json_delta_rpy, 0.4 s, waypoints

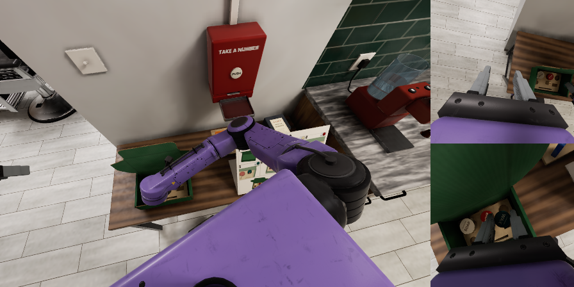R 406 -7 135, 41 -30 -86, -59 -81 0, 35. L 571 386 365, 40 -14 -91, -34 -94 0, 50. Base. Head -32 60. Camera 107 -35 829, 43 -27 -86, -53 -85 0

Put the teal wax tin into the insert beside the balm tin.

{"right": {"position": {"x": 24.2, "y": -18.9, "z": -66.3}, "rotation": {"roll": 0.3, "pitch": -0.2, "yaw": 0.7}, "grip": 0.26}, "left": {"position": {"x": 0.2, "y": -0.5, "z": 0.1}}, "head": {"pan": 0.2, "tilt": 0.0}}
